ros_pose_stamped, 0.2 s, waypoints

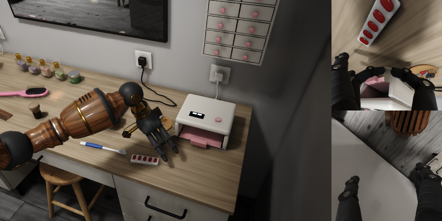R 348 -237 786, 0 0 -100, 0 100 0, 126, tips 0 -75 145, 23 74 147, 0 74 147, -23 74 147. L 605 494 823, 35 -10 -93, -3 99 -12, 11, tips 0 18 128, 23 -89 140, 0 -11 130, -23 -83 142. Camera 380 -65 1492, 30 69 -66, 91 -41 0
right_pose: {position: {x: 0.3479, y: -0.2369, z: 0.7856}, orientation: {x: 0.000, y: -1.000, z: 0.000, w: 0.000}}
right_gripper: {position: 0.1261}
right_thumb: {thumb_x: 0.0000, thumb_y: -0.0753, thumb_z: 0.1451}
right_index: {index_x: 0.0230, index_y: 0.0736, index_z: 0.1467}
right_middle: {middle_x: 0.0000, middle_y: 0.0736, middle_z: 0.1467}
right_ring: {ring_x: -0.0230, ring_y: 0.0736, ring_z: 0.1467}
left_pose: {position: {x: 0.6047, y: 0.4945, z: 0.8227}, orientation: {x: -0.023, y: 0.983, z: -0.056, w: 0.176}}
left_gripper: {position: 0.0114}
left_thumb: {thumb_x: 0.0000, thumb_y: 0.0178, thumb_z: 0.1282}
left_index: {index_x: 0.0230, index_y: -0.0886, index_z: 0.1398}
left_middle: {middle_x: 0.0000, middle_y: -0.0113, middle_z: 0.1305}
left_ring: {ring_x: -0.0230, ring_y: -0.0828, ring_z: 0.1425}

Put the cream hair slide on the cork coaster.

right_pose: {position: {x: 0.3480, y: -0.2369, z: 0.7855}, orientation: {x: 0.000, y: -1.000, z: 0.000, w: 0.000}}
left_pose: {position: {x: 0.6091, y: 0.5450, z: 0.8183}, orientation: {x: 0.123, y: 0.976, z: -0.069, w: 0.168}}
left_gripper: {position: 0.0000}
left_thumb: {thumb_x: 0.0000, thumb_y: 0.0142, thumb_z: 0.1259}
left_index: {index_x: 0.0230, index_y: -0.0880, index_z: 0.1400}
left_middle: {middle_x: 0.0000, middle_y: -0.0051, middle_z: 0.1275}
left_ring: {ring_x: -0.0230, ring_y: -0.0785, ring_z: 0.1440}
